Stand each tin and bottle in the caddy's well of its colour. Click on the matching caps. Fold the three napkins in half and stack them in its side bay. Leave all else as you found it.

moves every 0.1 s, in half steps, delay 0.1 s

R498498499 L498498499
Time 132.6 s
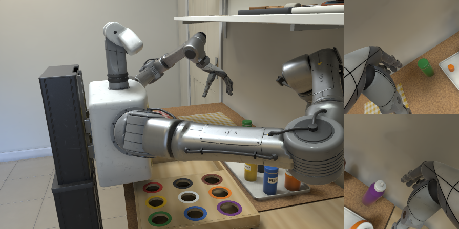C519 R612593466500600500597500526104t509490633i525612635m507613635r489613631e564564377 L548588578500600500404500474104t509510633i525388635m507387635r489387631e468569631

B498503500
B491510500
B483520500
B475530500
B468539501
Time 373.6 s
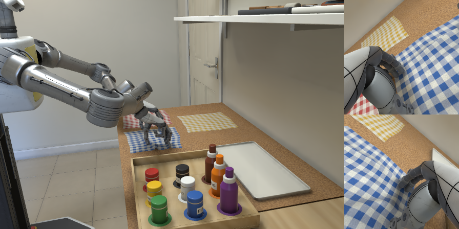C519 R477636561498600500598502521063t512513634i526592635m507592635r489543571e445567469 L466636609499600500402499479065t512489634i525408635m507409635r489408632e390576677

Rt501509500i500489500m500489500 Lt502490500i500511500m500511500r500511500
Rt500499500i500499500m500499500 Lt501492500i500505500m500505500r500505500
Rt500509499i499495500m500495499r500500498 Lt500498500i500504500m500504500r500505500
Rt500499500i500498500m500498500r500501500 Lt500498500i500504500m500502500
Rt500503500i500495500m500496500r500500501 Lt500497500
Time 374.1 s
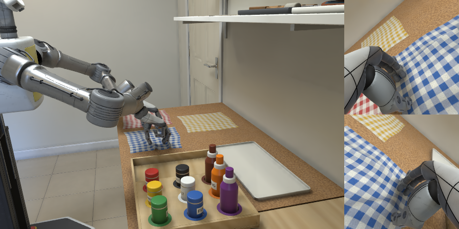C519 R477636561498600500598502521042t514523634i525581636m507581635r489543570e445567469 L466636609499600500402499479041t514478634i525420635m507421635r489421632e390576677

Rt500508499i500495499m500496499r500500499 Lt500501500i500500501
Rt500499500i500499500m500500501r500499500 Lt500499500i500501500
Rt500501500i500499500m500499500 Lt500501500i500501500
Rt499496501i500501501m500501501r500500501 Lt500499500
hold
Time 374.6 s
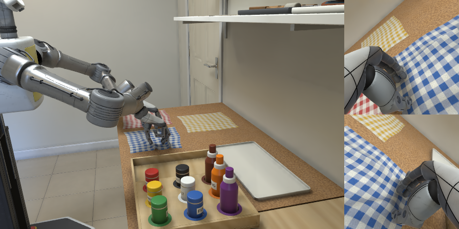C519 R477636561498600500598502521038t514524634i525578636m507578635r489543571e445567469 L466636609499600500402499479038t514476634i525423636m507422635r489422632e390576677

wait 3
R502504501 L498506501
R507512504 L498516501
R507518502 L498520499
R502518501 L498520499
R498506499 L498514499498500501500
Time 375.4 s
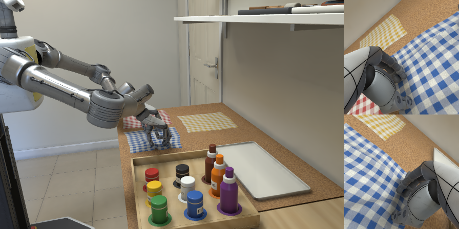C519 R478639561498600500598502521039t514523634i525578636m507578636r489543571e445568470 L466640609499600500402499479038t514476634i525423635m507422635r489422632e389577676

R496498499 L496506501i500499500
L496504501i501499500
R500500500 Li501499500
hold
R498502499 Li501498501m500501501
Ri501501500
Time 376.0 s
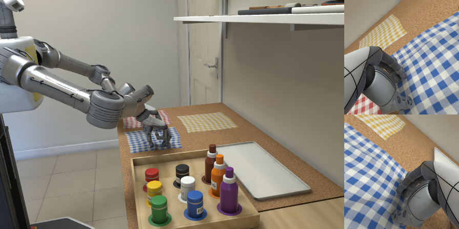C519 R478639561498600500598502521038t514523634i525577636m507578636r489543571e445568470 L466640609499600499402499479037t514476634i525423635m507422635r489422632e389578676

Ri501501499 L496502499
hold
Li500498500
L498504499m499501500
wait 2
L496504501m500501500
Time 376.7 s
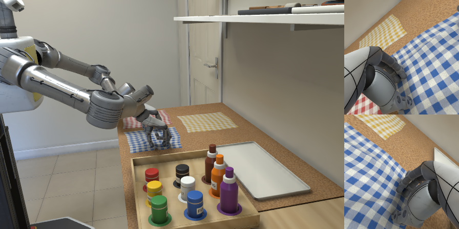C519 R478640561498600500598501521039t514523634i526578635m507578635r489543571e445568470 L466640609499600500402499479038t514476634i525422635m506422635r489422632e389578676

hold
L496504501501500502500
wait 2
Rt500502500m500499500 Li500499500m500502500r500501500
Ri499501501 Lt500498500i500501500m500501500r500503500
R498502501t501508498i499498500m500496499r500500499 Lt500493499i500504499m500502499r500505500
Rt501514497i499494499m500493498r500500497 Lt500499500i500501500m500502500r499500500
R498502499t501513497i499494499 Lt500496500i500503500r500502500
Rt500507499r500500497 Lt500492498i499506499m500503499r500502500
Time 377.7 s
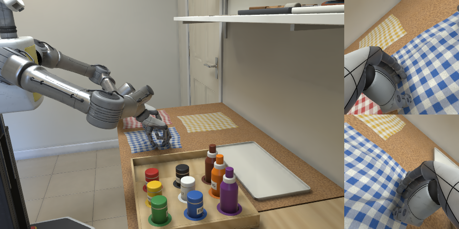C519 R478640561499600500598501521025t516534632i525576635m507573634r489543569e445569470 L466640609499600500402499479033t515473634i525423635m506423635r488425632e389578676

Rt499501501m500499501r500500497 Lt501487497i499509499m500504499r500504500
Rt499498501i500498500r500500497 Lt501488497i499510498m500505499r500503500
Rt499498501i500497500r500500497 Lt499495499i499507499m500503500r500502500
Rt499498500m500499500r500501497 Lt498511503i500499501m500499501r500498500
Rt499499500 Lt498511503i501497501r500499500
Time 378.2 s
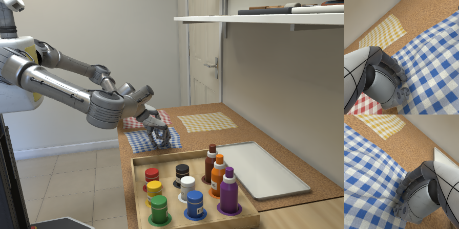C519 R478640561499600500598501520021t516536633i525574635m507571634r489543565e445569470 L466640609499600500402499479015t517460631i524430634m506429634r489429632e389578676

Rt499501500i500496500m500498500r500502499 L496504501t499507502m500499501r500501500
Rt500503500 Lt500495499i500501500m500501500r500504500
R498504501t500509498i500493499m500496499 Lt501485496i499506499m500504499
Rt501514496i499489498m500493498r500500499 Lt502478493i499510497m500506498
R496502499t501513495i499489497m499493497r500501498 Lt502476491i499514496m500508498r500502500
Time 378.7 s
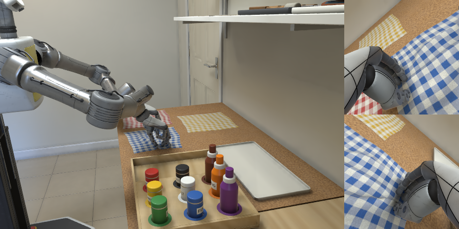C519 R479640561499600500598501520013t517540632i525573635m507567634r489546563e445569470 L466640609499600500402499479014t517460632i524430635m506430634r489431632e389578676

Rt500507498i499491498m500496499 Lt498512504i501496502m500498502r500499500
R500496500500500500500t499503500i500495499m500497500r500501498 L498496501500500500500t496517506i501492502m500496502r500499500
Rt499501500 Lt498506503i500499501m500499501r500503500
Rt499502500i500497500m500497500 Lt501484495i499508498m500505499
Rt499503499i499496499m500497499 Lt502475490i499514496m500508498r500504500
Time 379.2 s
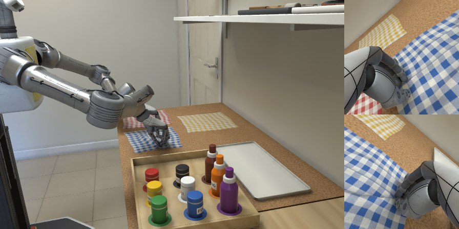C519 R478640561498600500598501520000t519550630i525563633m507560632r489547560e445568470 L466640609499600500402499479012t517460633i524433634m506432635r489433632e389578676

Rt499504499 Lt501481492i499511496r500503500
Rt499500501i500498500m500500501 Lt496521506i501491503m500495502r500496500
Rt498496502i500500501m500502502 Lt496522507i501490503
Rt498495502i501501501 Li501492502
Rt498495502r500499501 Li501494502
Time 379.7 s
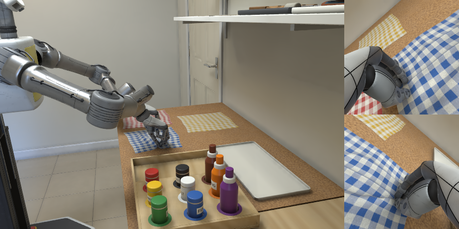C519 R479639561498600500598501520000t518548631i525562634m507560634r489547560e445568470 L466640609499600500402499479015t516465634i525434635m506433635r489432632e389578676

Rt499496502m500501501r500499503 Li500495501m500498500
Rt499496501m500501501r500498504 Lt500501500
Rr500499504
Rr500499503 Li501495501
Rr500499503
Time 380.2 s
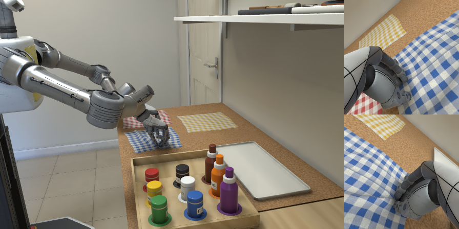C519 R479640561498600500598501520004t517542633i525562635m507561635r489545565e445568470 L466640609499600500402499479020t516467635i524432635m506431635r489431632e389578676

Rt500501500 Lt500502499i501494501m500499500r500498500
Rt500503499i500499500m500499499 L498498501i501493501
Rt500507498i499497499m500497498r500501499 L500496500t500502500m500498500
Rt501516494i499492497m499492496r500501498 L500494500t499503501i500492501m500497501r500497500
Rt502524489i498488495m499489494r500501497 L498490499i500494500m500497500
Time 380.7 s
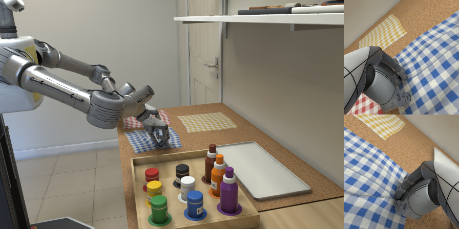C519 R479640561498600500598502520000t518546632i525560634m507559633r489544567e445568470 L466639609499600500402499479026t515470634i526426636m506429635r489429632e389578676

Rt502522489i498489496m499490495r500501497 L498488499t499505500i499497499m500495500r500495500
Rt501519490r500501497 L498488499t500501500i500503500m500499500r500499500
Rt501518491r500501497 L498490501t499504500i500501500m500496500r500496500
Rt501517491i497486494m500497499 Lt499504500i500499500m500496500r500496500
Rt501517491r500501498 L500496500
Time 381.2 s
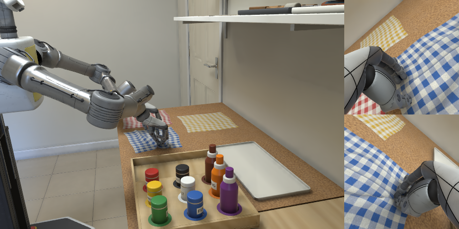C519 R479640561498600500598501520000t520554629i526561635m505550629r489546562e445568470 L466637609499600500402499479034t514474635i525424636m506424635r489424632e389577676

Rt501517491
Rt501517491
Rt498490505i500499501m501507506r500497511
Rt498492505i500497501m501506506
Rt499494504m501504505 Lt499504500i500494501m500497500r500502499
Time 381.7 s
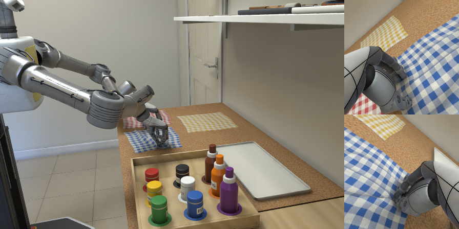C519 R479640561498600500598501520000t519551632i526561635m506551632r489544566e445568470 L466637609499600500402499479040t514477635i525421636m506421635r489421632e390577676

Rt499498502i500494500m501500503 Lt498514501i500484502m500488501r500516491
Rt500500501i500493499m501499502 Lt496525500i501473500m500477501r500532472
Rt500500501i500492498 Lt496523499i501474498m500472500r500532451
Rt500505498i498492497m500499499 Lt497519498m500478499r501518455
Rt502518492i496487495m499493496r500500497 Li500493499r501503471
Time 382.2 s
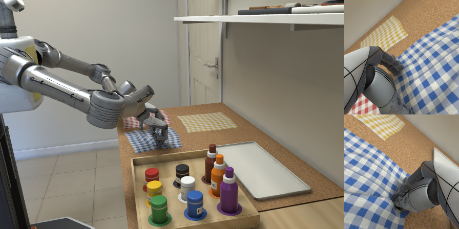C519 R479639561499600500598501520000t518549634i527558636m507549634r489544571e445568470 L466637609499600500402499479093t510502635i526391636m506394636r489457591e390577676

Rt503529485i494482492m498488492 Lr501500491
Rt503530484i494481492m498488492r500500497 Lr500499495
Rt503529485r500500497
Rt503526486m499493496r500500497
Rt503526486m500497499r500500497
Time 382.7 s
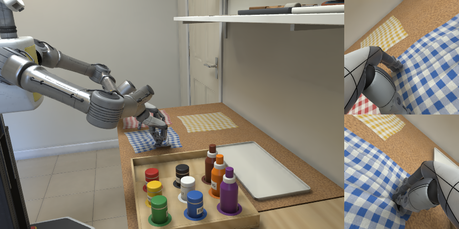C519 R478639561498600500598501520000t519554632i527558637m505540628r489544567e445568470 L466637609499600500402499479104t509510633i526390636m506387635r489456571e390577676

Rt503526486r500501497
Rt503526486r500501497
Rt503526486r500501497
Rt503526486r500501497
Rt503526486
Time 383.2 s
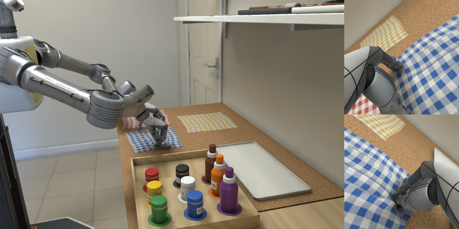C519 R478639561498600500598501521000t519554633i527558637m505539628r489545562e445568470 L466637609499600500402499479104t509510633i526390636m506387635r489456571e390577676

Rt503526486r500501499
Rt503526486r500501499
Rt503526486
Rt503526486
Rt503526486
Rt503526486
Rt503526486
Rt503526486
Rt503526486
Rt503526486
Rt503526486
Rt503526486
Rt503526486
Rt503526486
Rt503526486
Rt503526486
Rt503526486
Rt503526486
Rt503526486
Rt503526486
Rt503526486
Rt503526486
Rt503526486
Rt503526486
Rt503526486
Rt503526486
Rt503526486
Rt503526486
Rt503526486
Rt503526486
Rt503526486
R500498500t503526486
R500496500t503526486
Rt503525486
Rt503525486
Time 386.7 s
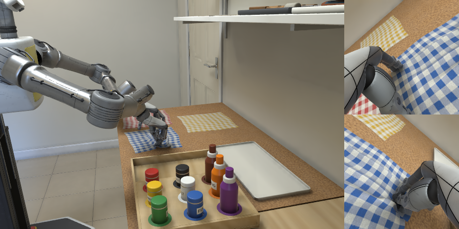C519 R479639561498600500598502520000t519555632i527559637m505539628r489547560e445568470 L466637609499600500402499479104t509510633i526390636m506387635r489456571e390577676

Rt503525486
Rt503525486
Rt503525486
Rt503525486
Rt503525486
Rt503525486
Rt503525486
Rt503525486
Rt503525486
Rt503525486
Rt503525486
Rt503525486
Rt503525486
Rt503525486
Rt503525486
Rt503525486
Rt503525486
Rt503525486
Rt503525486
Rt503525486
Rt503525486
Rt503525486
Rt503525486
Rt503525486
Rt503525486
Rt503525486
Rt503525486
Rt503525486
Rt503525486
Rt503525486
Rt503525486
R498494499t503525486
R498490499t503525486
R498486501t503525486
R498484501t503525486
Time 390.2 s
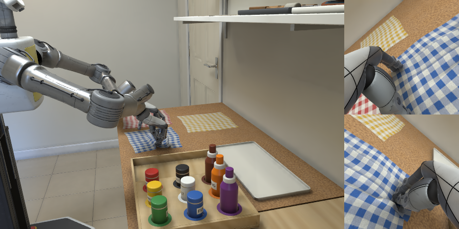C519 R479638561498600500598501520000t519555632i527559637m505539628r489547560e445568470 L466637609499600500402499479104t509510633i526390636m506387635r489456571e390577676

R498486501t503525486
R498488501t503525486
Rt503525486
Rt503525486
Rt498492502i498496498m501516507r500498504
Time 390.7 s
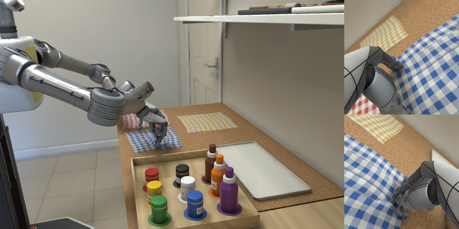C519 R479636561499600500598501520000t519555632i527559637m505539628r489547560e445566470 L466637609499600500402499479104t509510633i526390636m506387635r489456571e390577676

Rt498491502i499497499r500498507
Rt498491501r500498508
Rt499496500i499496500m501506503r500499506
Rt500498500i499496499m501504502
Rt500499500i499496499m500504502r500500499
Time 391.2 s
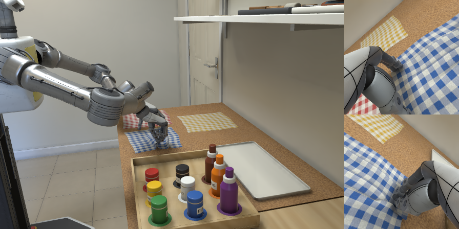C519 R479636561498600500598501520000t518549633i527558637m506549633r489544569e445566470 L466637609499600500402499479104t509510633i526390636m506387635r489456571e390577676

Rt499495501i501505501m500503500r500500499
Rt497481503i501522503m499496490
Rt494465504i497540502m499492470r500500501
Rt492452502i493548498m499497458r500500502
Rt493456497i492536495m501503465r500500503
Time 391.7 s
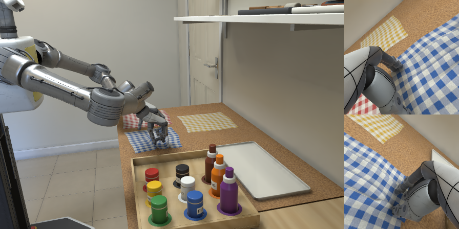C519 R479636561498600500598501520022t514525636i526585640m504541610r489544569e445566470 L466637609499600500402499479104t509510633i526390636m506387635r489456571e390577676

Ri494519495m501507480
Ri496508497m501504493
Rt499495499m501502497
Rt500498500
hold
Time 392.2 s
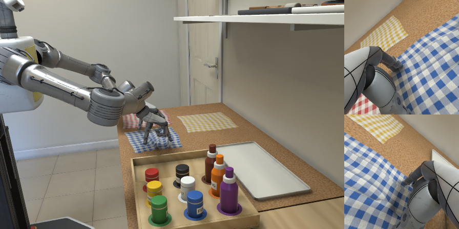C519 R479636561498600500598501520073t509489632i517609635m506547581r489544571e445566470 L466637609499600500402499479104t509510633i526390636m506387635r489456571e390577676

Rt501506501i499499500
Rt500507502i499498501m500499499
R496498501t500515503i499490502m500499497r500500498
R496498501499500498500t501502500i500502499m500499500r500499500
R496498501t500501499i500500499m500500501
